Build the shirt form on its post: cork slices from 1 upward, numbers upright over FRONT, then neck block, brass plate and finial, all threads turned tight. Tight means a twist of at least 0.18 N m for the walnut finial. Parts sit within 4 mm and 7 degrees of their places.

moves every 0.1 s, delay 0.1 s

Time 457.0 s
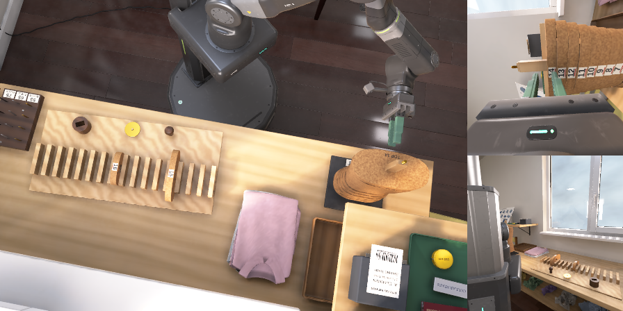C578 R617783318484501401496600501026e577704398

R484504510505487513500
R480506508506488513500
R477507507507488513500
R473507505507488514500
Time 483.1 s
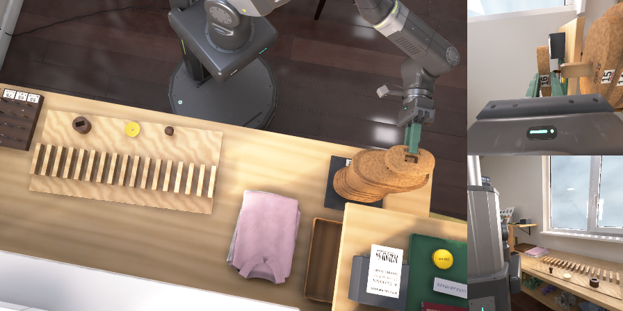C578 R615755304480500402500600500020e563693396

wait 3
R497499501
hold
R497499500
hold
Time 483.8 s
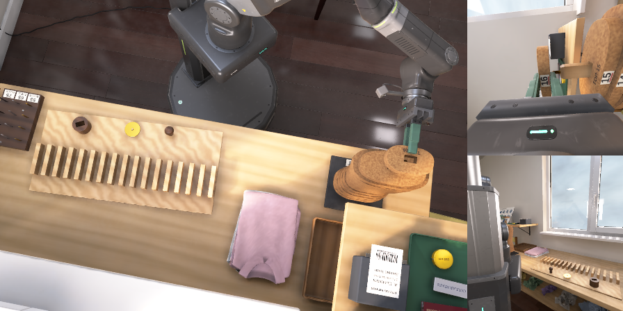C578 R615755304480500402500600500020e563693396

hold
R499504501
R499508501
R499512500
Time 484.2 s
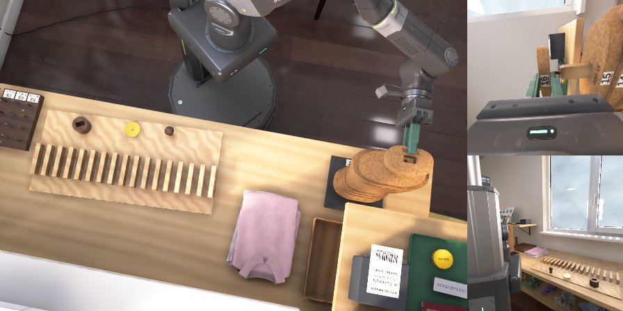C578 R614755304480500402500600500020e563693396

R498512500
R498511500
R498509501
R499510501
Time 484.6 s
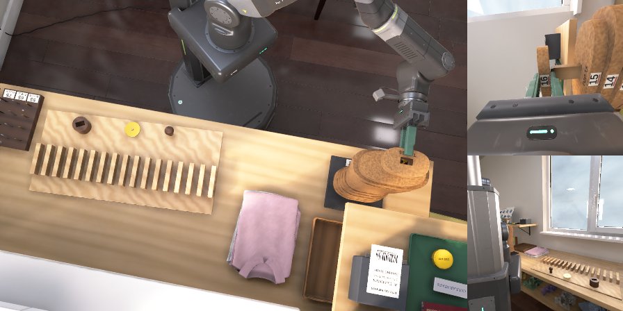C578 R614761304480500402500600500020e566695394

R499511501
R499515500
R498517500
R498515500
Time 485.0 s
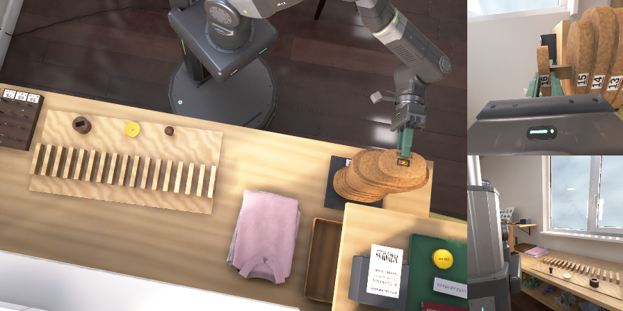C578 R615766304480500402500600500020e569698393

R498510501500500500510
R499505501500500500506
R499501500
hold
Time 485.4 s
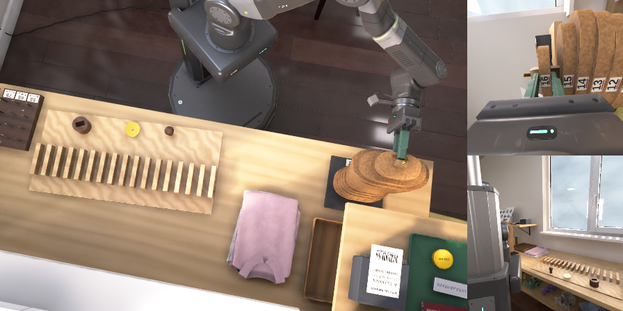C578 R614771304480500402500600500030e571700392

hold
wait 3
R499500502
R499502505
R500502509
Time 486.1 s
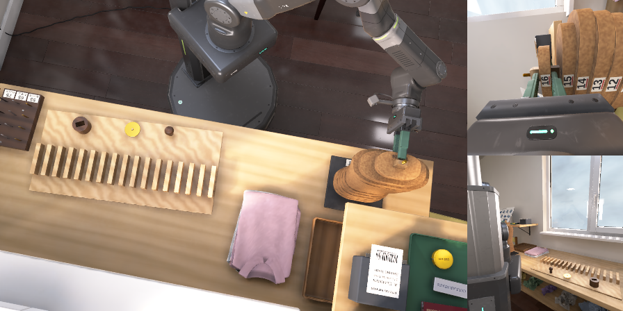C578 R614771304480500402500600500026e571700392

R501500513
R501499518501499501500
R497501521501499502500
R481505520502500505500
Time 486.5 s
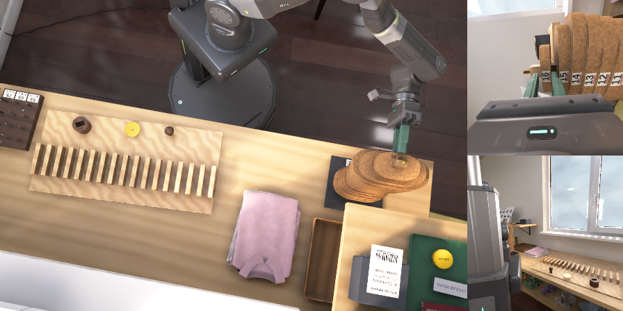C578 R615772309481500402499600501026e572700395

R464509515504500508500
R451511508505500510500
R446513503506499511500
R446515499508496512500
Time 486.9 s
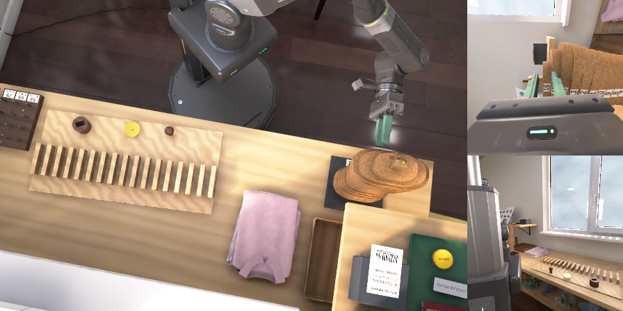C578 R599777316481504402486599506026e565693397

R447515498509493513540
R446515498510493512540
R446516499511495511540
R446517499511496510540
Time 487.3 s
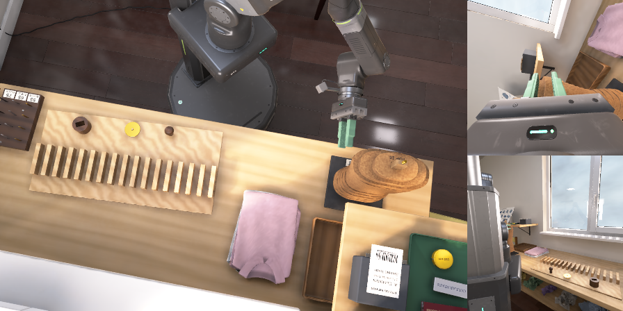C578 R576783315489515402467593517040e553687395

R446517499512496508523
R446517499512497507500
R445517500512499506500
R445517500512500505500
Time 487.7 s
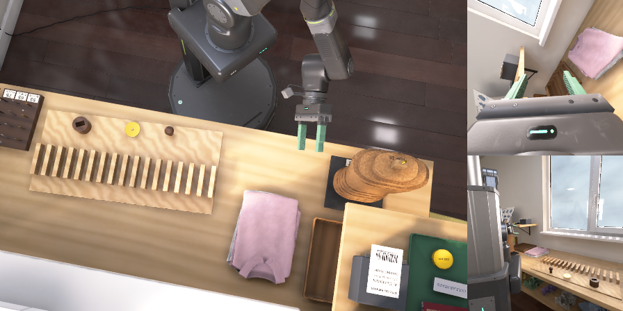C578 R556790314492528404456585529074e544683392

R445517501512500504500
R445517502512501504500
R445517503512503503500
R445517504512504502500
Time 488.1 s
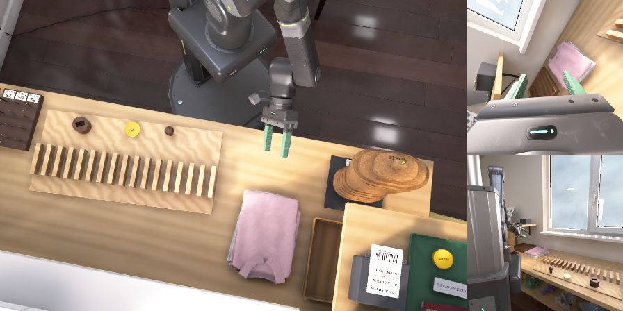C578 R532798314490544411450575543074e532680388

R446518504512504501500
R446517505511504500500
R445517505511505499500
R445517506511506499500
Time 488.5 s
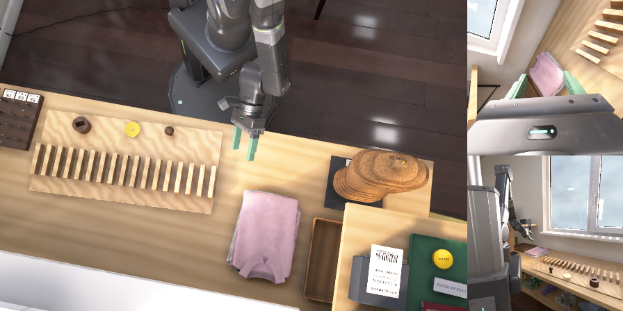C578 R509806316484559421452566558074e520679383

R446517507511506499500
R446516508511506498500
R446516509510506497500
R446516510509506497500
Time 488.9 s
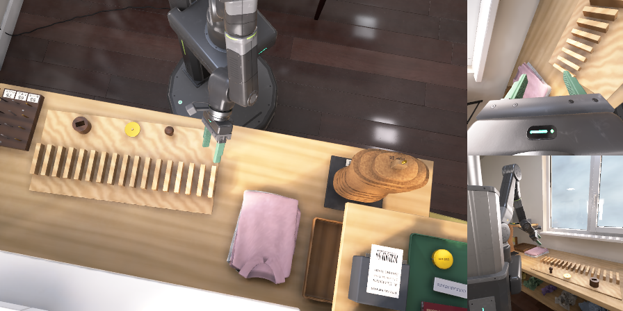C578 R485813318480572433459556572074e506680378

R447517511509506497500
R447516511509505497500
R448516512509504496500
R448516513509504496500
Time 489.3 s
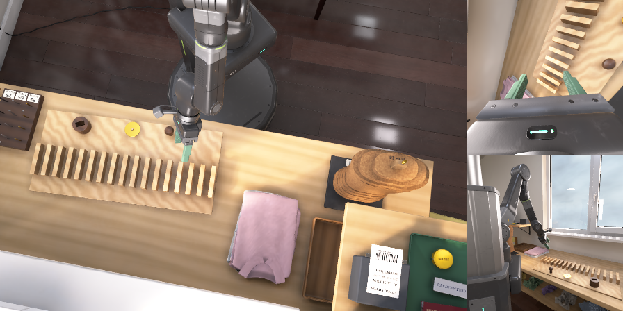C578 R462820322479581446468547582074e492683374

R448516515508504496500
R448516516508503496500
R448516516508502496500
R448515517508502497500
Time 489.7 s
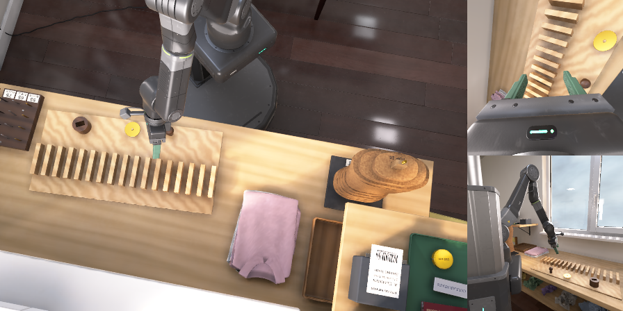C578 R436828328484590459475537590074e471689372

R449514517508501497500
R450514518508500497500
R450514519508500497500
R451513519509499497500
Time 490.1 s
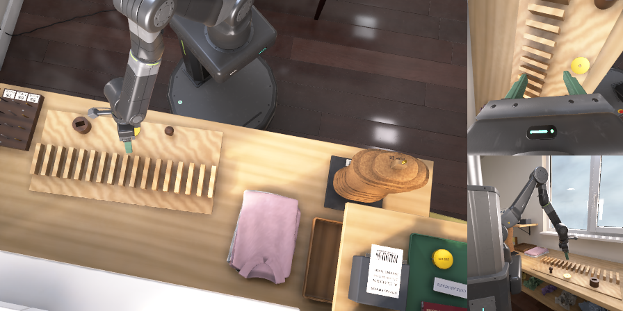C578 R416834335488594468478528593074e459694372

R451513520509498497500
R451513521509498497500
R451513522510497497500
R452514523511497497500
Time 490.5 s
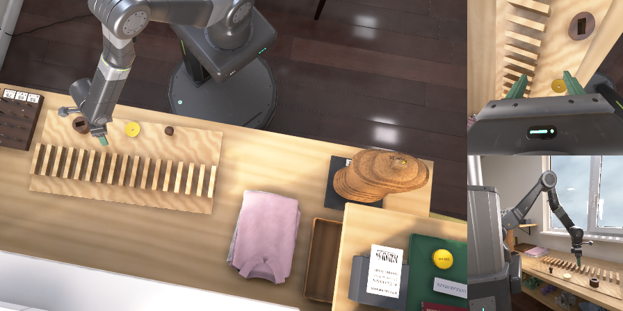C578 R392840345495598483476515596074e440706374

R454515524511497497500
R460516522510497498500
R469516518508498499500
R483515510504499499500
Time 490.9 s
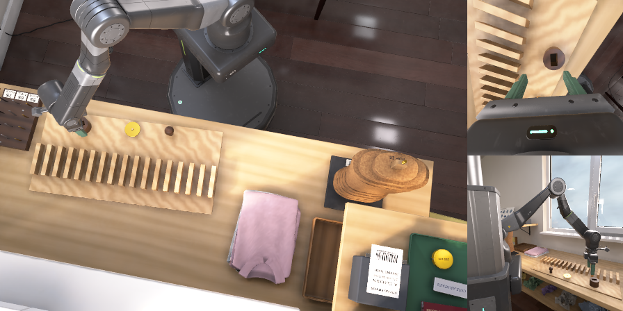C578 R373847354500600498472502596074e428718375

R494513504
R501508500
hold
hold
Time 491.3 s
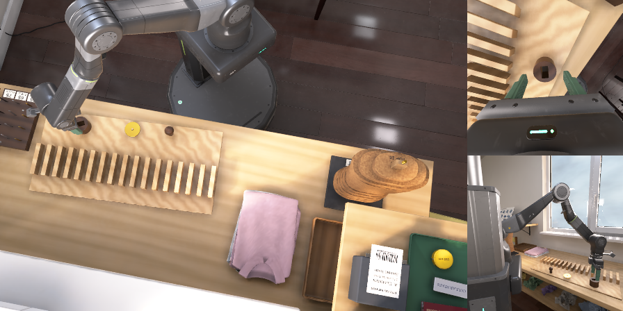C578 R370852356501600500471500596074e425722374

R501499500
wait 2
R502499500
R503499499
hold
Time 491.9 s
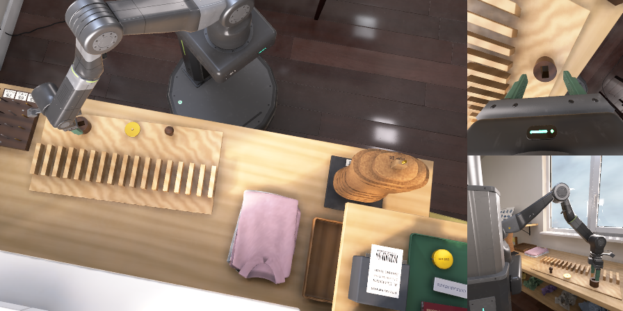C578 R370852356500600500471500596074e426721374

hold
hold
R501506501
R502513501
R501520501
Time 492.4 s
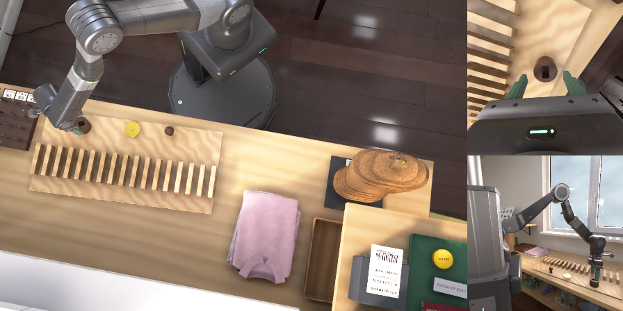C578 R370854356501600500471500596074e425722374

R501523500
R501522500
R501516500
hold
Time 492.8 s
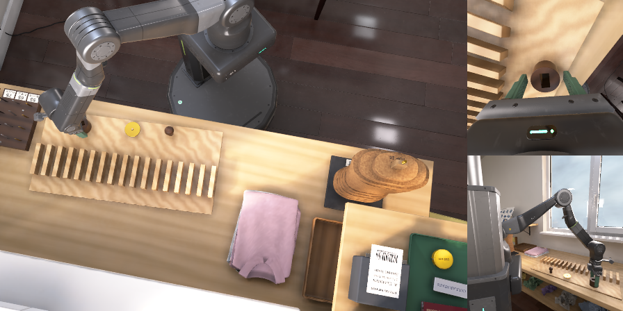C578 R370863356501600500471500596074e422729372

R501502500
R501500500
R501500500500500500460
R501499500500500500460
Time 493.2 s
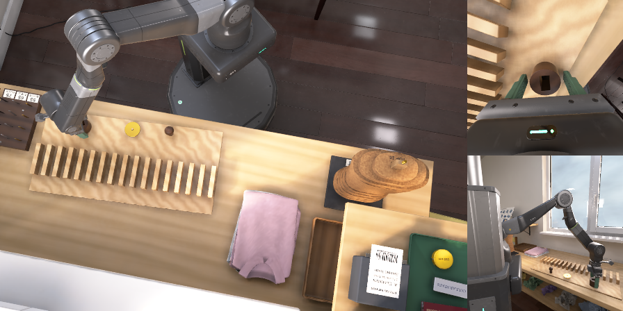C578 R370865356501600500471500596074e422730371

R501499500500500500460
hold
R501499500500500501460
R501499500500500501490
R502499500500500500490
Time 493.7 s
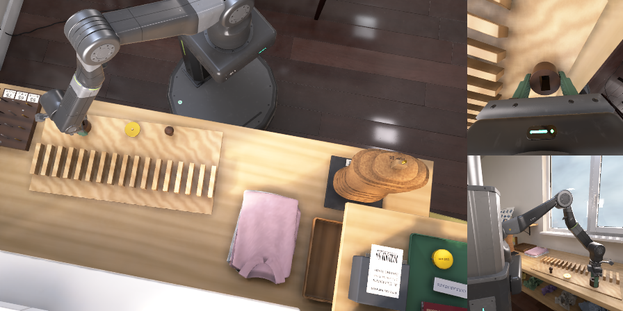C578 R370865356500600500471500596055e422730371

R501499500500500500490
hold
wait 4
R501493500
R502486500
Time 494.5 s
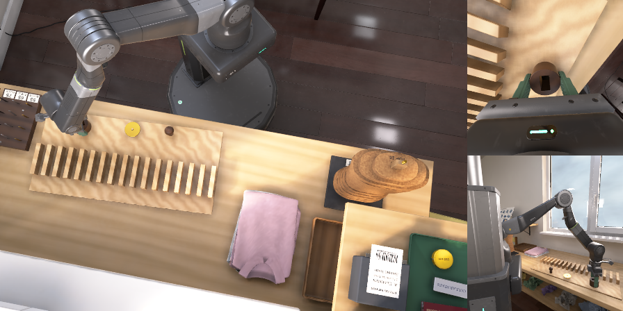C578 R370864356500600500471500596055e422730371

R507480499500501500500
R513476496500502500500
R526474491501502500500
R538474487501503500500
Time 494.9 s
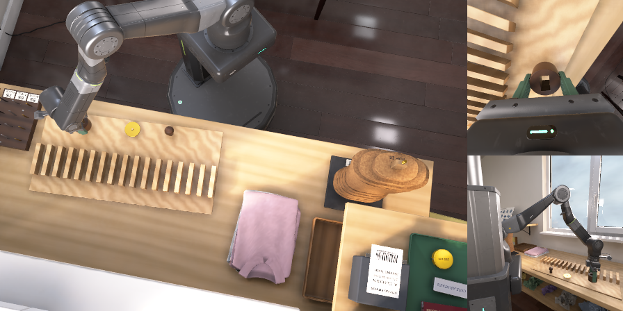C578 R374856355500600500473500596055e425724372

R546475484500504500500
R548476483500504500500
R548477483500503499500
R548478483500503499500
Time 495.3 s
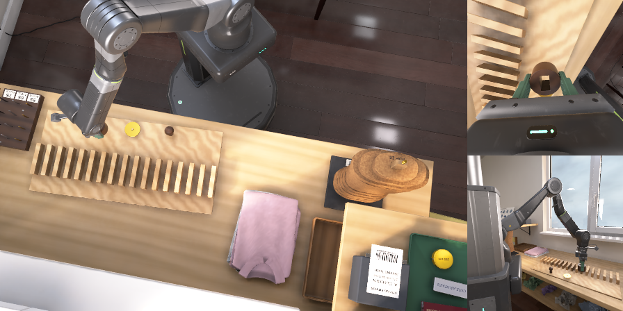C578 R393845348500600500478499598055e439711369

R548478483500503499500
R549478483500503500500
R549478483500503500500
R548478483
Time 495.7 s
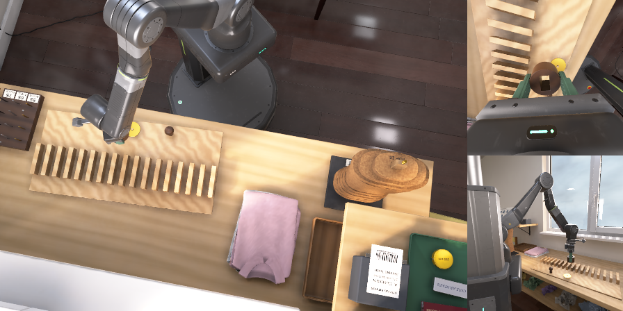C578 R414836340500600501483499599055e454700367

R548478483500502499500
R548478484500503499500
R548478484500503500500
R548478484499503500500
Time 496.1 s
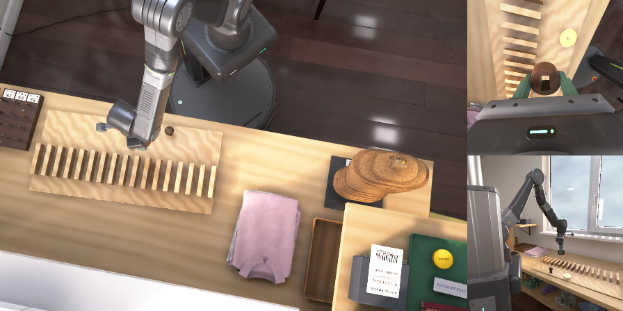C578 R437825332500600501487499599055e474690369

R548477484499503499500
R548477485500503499500
R548477485
R548477485500502500500
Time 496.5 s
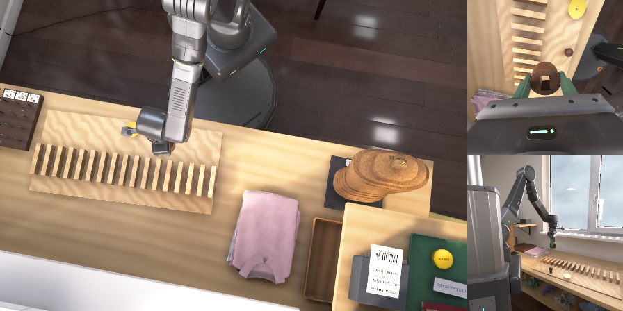C578 R456817326500600500491500600055e485685372

R548476485500503499500
R548476485500503499500
R548476486500503499500
R548476487500503500500
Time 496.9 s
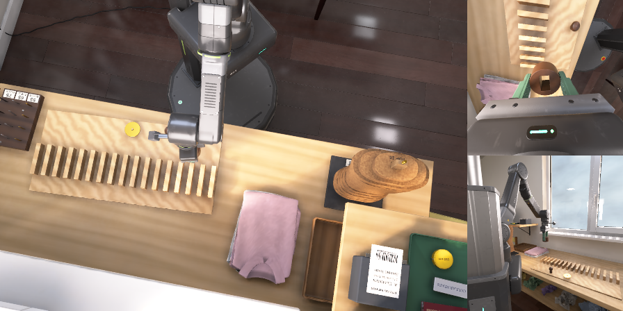C578 R476807319500600501495499600055e497680377

R548476487
R548476488499502499500
R548476489499503499500
R548476489500503499500
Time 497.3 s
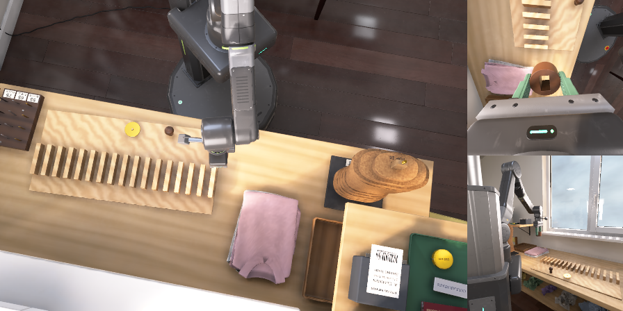C578 R497797314500600500499500600055e506678383

R549476489500503500500
R549476490500503500500
R548476491500502499500
R548476491500502499500
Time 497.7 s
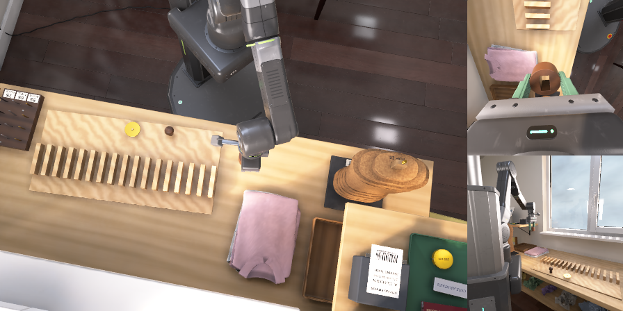C578 R521785308500600500504500600055e515677386

R549476492500503499500
R549476493500503500500
R549476493500503500500
R549476494500503499500
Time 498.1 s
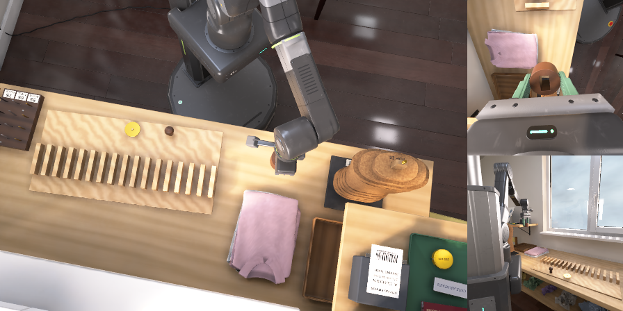C578 R540776305499600500507500600055e520678387

R549477495500502499500
R549477496500502500500
R549477497500503500500
R550478498500503499500
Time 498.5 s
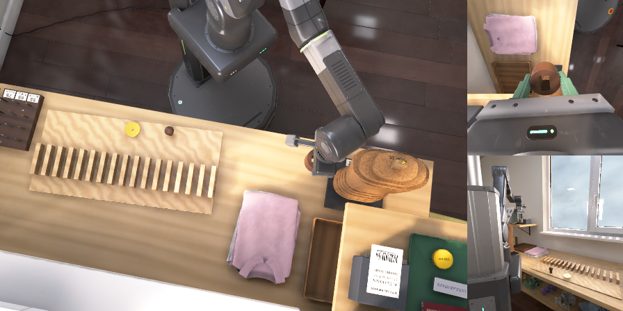C578 R561766302499600501511500599055e528680385

R550478499500503499500
R550479499500503500500
R551481500500503500500
R551483501500503499500
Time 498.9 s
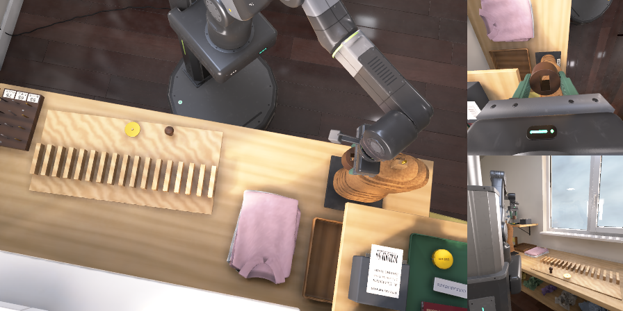C578 R583757301499600501516499599055e538685382

R547487502499503499500
R541492502499503500500
R528499502
R515504501
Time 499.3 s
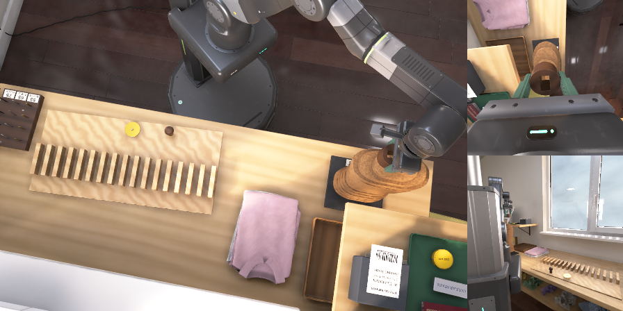C578 R603753302499600500520500598055e549692379

R504503500500500499500
hold
hold
hold
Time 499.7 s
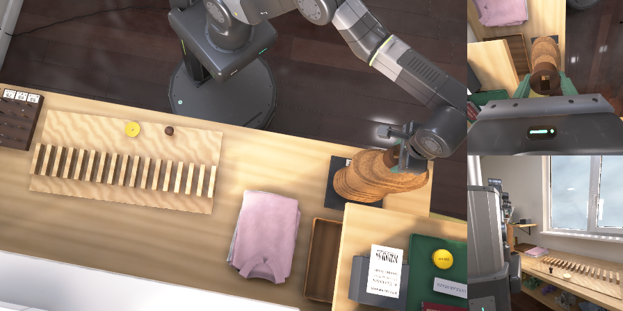C578 R605754302500600500520500598055e552694378

hold
hold
R498499502
hold
R498499502
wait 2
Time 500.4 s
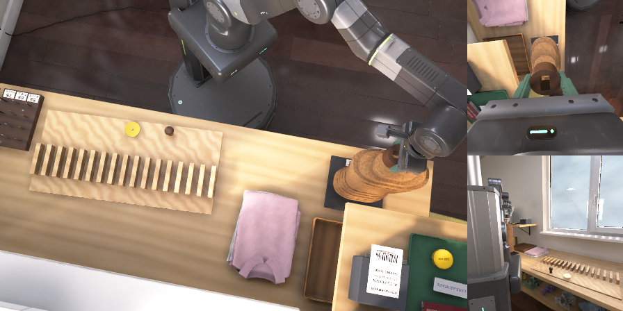C578 R605754302500600500520500598055e552693378

R505499499
R511500498
R517501498
R519502498
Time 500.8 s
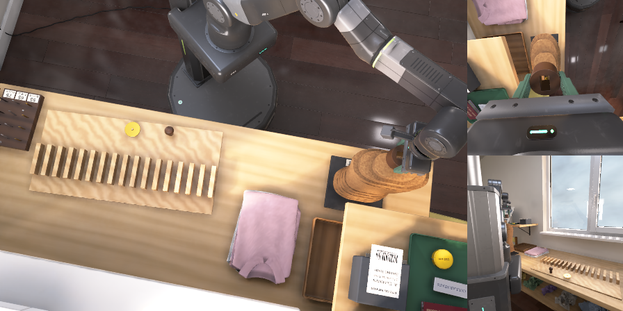C578 R608754301500600500520500598055e553695377

R513507499
R505513500
R500514500
R499512501
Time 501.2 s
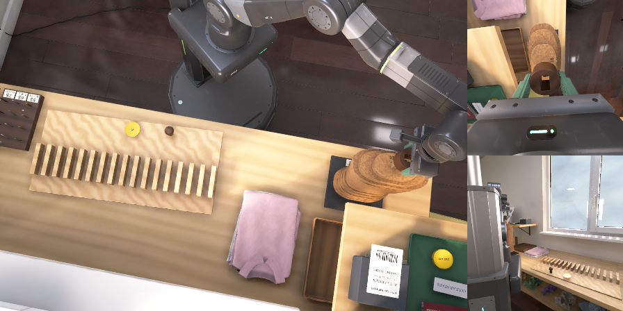C578 R613758301500600500520500598055e558699375

R499511501
R499511501
R499515501
R498518501
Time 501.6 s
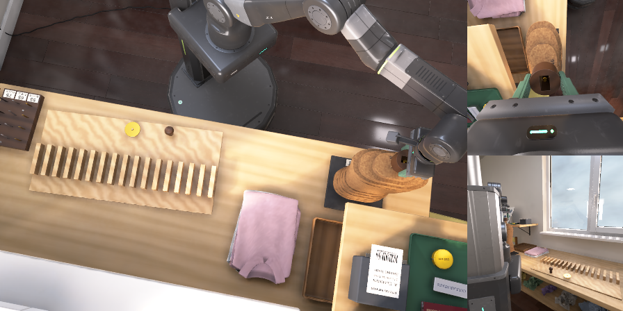C578 R614764301500600500520500598055e558699375

R498517501
R498513501500500500515
R498507501
hold
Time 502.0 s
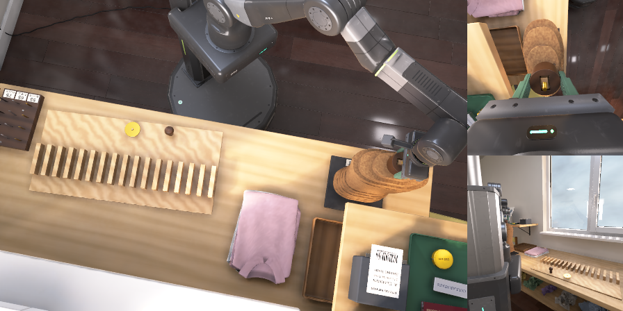C578 R614771301501600500520500598055e558700375

hold
hold
hold
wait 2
R499493501
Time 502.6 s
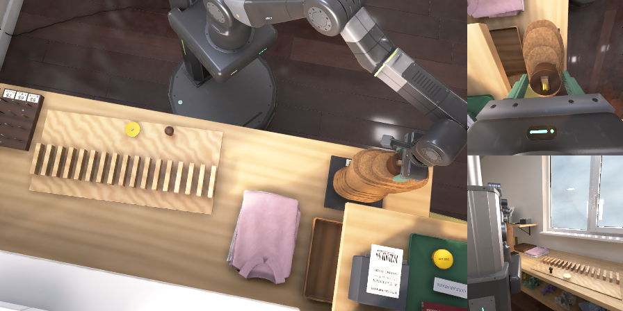C578 R613771301500600500520500598070e558700375

R499485500
R498471500
R494463501500500500503
R475472503
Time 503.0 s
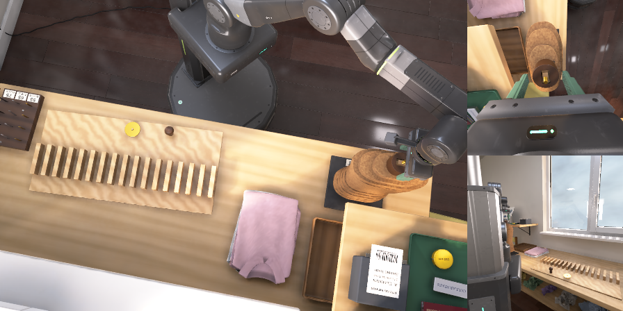C578 R613762301500600500520500598070e558699375

R455488503
R444501502
R444510502
R447517502500499501500
